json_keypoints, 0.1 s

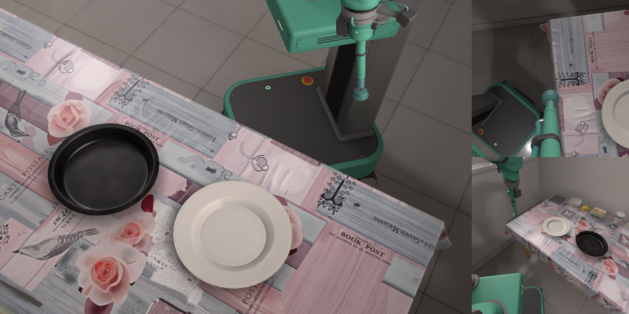R 150 519 1030, -18 14 -97, 66 75 -1, 40. Camera 626 1182 1908, -17 -54 -83, -97 25 3
{"arm": {"points": [171.5, 502.4, 1146.7, 130.5, 496.9, 1030.1, 170.3, 541.8, 1029.5]}}

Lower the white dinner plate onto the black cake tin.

{"arm": {"points": [213.6, 523.5, 1132.4, 177.1, 516.4, 1014.5, 216.9, 561.3, 1014.7]}}
